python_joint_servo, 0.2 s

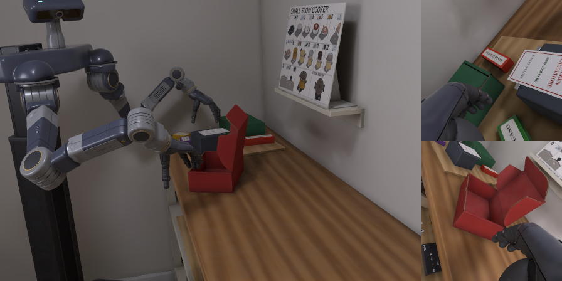R joints 55 64 -56 71 95 -88 -61, 536 -266 986, 6 17 -98, 34 93 18, 96, tips 15 -12 123, 21 105 124, 4 106 125, -13 107 122, -28 104 102. L joints 77 41 -40 105 43 -96 -10, 429 446 972, -1 0 -100, -100 -9 1, 92, tips 15 7 125, 21 -100 125, 4 -100 125, -13 -101 122, -27 -97 106. Torso joints 581. Base. Camera 933 -1383 1421, -25 93 -28, 97 24 -6
right.servo_j([0.954, 1.115, -0.978, 1.245, 1.660, -1.541, -1.069])
right.gripper.move(0.096)
right.move_thumb(0.015, -0.012, 0.123)
right.move_index(0.021, 0.105, 0.124)
right.move_middle(0.004, 0.106, 0.125)
right.move_ring(-0.013, 0.107, 0.122)
right.move_little(-0.028, 0.104, 0.102)
left.servo_j([1.337, 0.719, -0.701, 1.824, 0.754, -1.683, -0.172])
left.gripper.move(0.092)
left.move_thumb(0.015, 0.007, 0.125)
left.move_index(0.021, -0.100, 0.125)
left.move_middle(0.004, -0.100, 0.125)
left.move_ring(-0.013, -0.101, 0.122)
left.move_little(-0.027, -0.097, 0.106)
torso.move(0.581)
base.move(0.000, 0.000, 0.000)

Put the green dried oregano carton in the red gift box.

right.move_thumb(0.015, -0.011, 0.123)
right.move_index(0.021, 0.106, 0.124)
right.move_middle(0.004, 0.107, 0.125)
left.servo_j([1.354, 0.612, -0.742, 1.811, 0.673, -1.597, -0.220])
left.gripper.move(0.091)
left.move_thumb(0.015, 0.006, 0.124)
left.move_little(-0.028, -0.100, 0.104)
